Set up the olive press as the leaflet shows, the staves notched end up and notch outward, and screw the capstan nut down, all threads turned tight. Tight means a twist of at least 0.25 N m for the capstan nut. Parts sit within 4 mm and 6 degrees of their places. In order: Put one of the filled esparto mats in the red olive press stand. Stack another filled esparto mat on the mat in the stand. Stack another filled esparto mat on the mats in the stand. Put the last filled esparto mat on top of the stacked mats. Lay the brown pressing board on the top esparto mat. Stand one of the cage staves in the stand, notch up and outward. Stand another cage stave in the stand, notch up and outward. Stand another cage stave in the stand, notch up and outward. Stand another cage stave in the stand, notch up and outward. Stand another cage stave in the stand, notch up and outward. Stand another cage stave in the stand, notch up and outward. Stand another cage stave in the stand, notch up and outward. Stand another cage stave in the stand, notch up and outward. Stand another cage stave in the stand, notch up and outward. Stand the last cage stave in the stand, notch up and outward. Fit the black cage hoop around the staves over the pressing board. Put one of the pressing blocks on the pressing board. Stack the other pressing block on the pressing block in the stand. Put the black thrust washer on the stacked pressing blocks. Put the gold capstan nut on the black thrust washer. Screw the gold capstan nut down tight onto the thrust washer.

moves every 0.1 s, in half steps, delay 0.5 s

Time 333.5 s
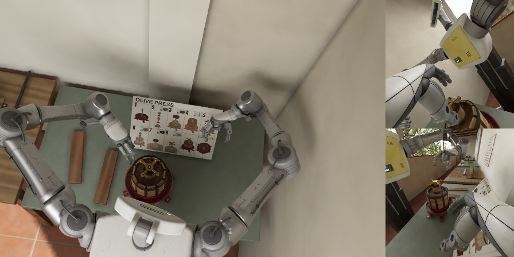C564 R568873418492580440401499513072t511507634i526594635m507595635r489543571e619809370 L471854388532587462442550565079t511496634i526401635m507401635r489457571e378790382

done
